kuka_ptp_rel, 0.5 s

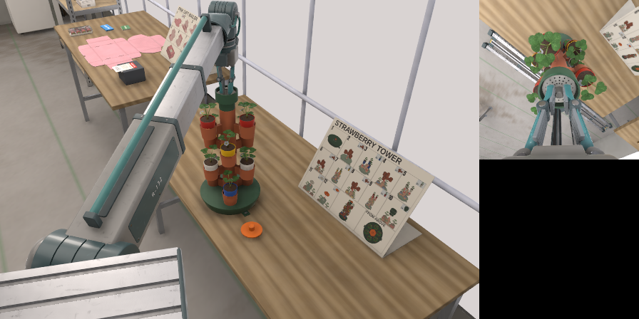R joints 26 104 161 161 0 -104 -2, 729 -336 1149, 0 0 -100, -42 -91 0, 13. Torso joints 694. Base. Camera -430 -174 1729, 79 -14 -59, -18 -98 -2

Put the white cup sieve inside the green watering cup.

PTP_REL {A1 0.01, A2 -0.85, A3 -1.3, A4 -1.4, A5 0.00, A6 0.85, A7 0.00}
GRIP(9.3)
